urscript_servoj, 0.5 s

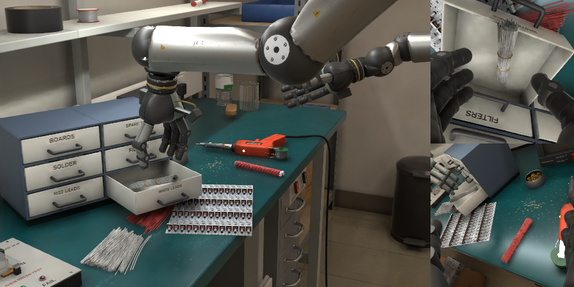R joints -25 26 27 101 -54 12 131, 468 -339 194, 78 56 -28, 44 -81 -40, 126, tips 0 -75 145, 23 74 147, 0 74 147, -23 74 147. L joints 40 -2 -17 54 -62 -75 -27, 646 53 123, 15 -10 -98, 24 97 -6, 61, tips 0 40 145, 23 -39 147, 0 -38 147, -23 -39 147. Torso joints 860. Camera 86 1015 500, 39 -87 -30, -91 -41 -1
servoj([-0.4357, 0.4466, 0.4697, 1.7567, -0.9458, 0.2118, 2.2930]) # right
rq_move(0) # right
set_thumb([0.000, -0.075, 0.145]) # right
set_index([0.023, 0.074, 0.147]) # right
set_middle([0.000, 0.074, 0.147]) # right
set_ring([-0.023, 0.074, 0.147]) # right
servoj([0.6953, -0.0267, -0.2881, 0.9454, -1.0806, -1.3174, -0.4627]) # left
rq_move(132) # left
set_thumb([0.000, 0.040, 0.145]) # left
set_index([0.023, -0.039, 0.147]) # left
set_middle([0.000, -0.038, 0.147]) # left
set_ring([-0.023, -0.039, 0.147]) # left
set_torso([0.860])

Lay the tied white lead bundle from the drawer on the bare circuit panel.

servoj([0.7390, -0.0039, -0.4617, 0.7519, -0.8422, -1.0994, -0.6179]) # left
rq_move(130) # left
set_thumb([0.000, 0.041, 0.145]) # left
set_middle([0.000, -0.039, 0.147]) # left
